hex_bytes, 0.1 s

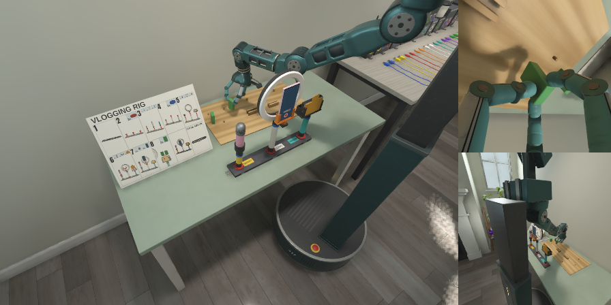R 21 757 1000, -36 88 -31, -70 -48 -53, 22, tips 0 -7 144, 22 13 152, -22 13 151. Base. Camera 846, 0 76 65, 100 0 0

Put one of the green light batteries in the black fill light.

80573272F7F1838825F838008008007F37F97F380D7F37ED800800800
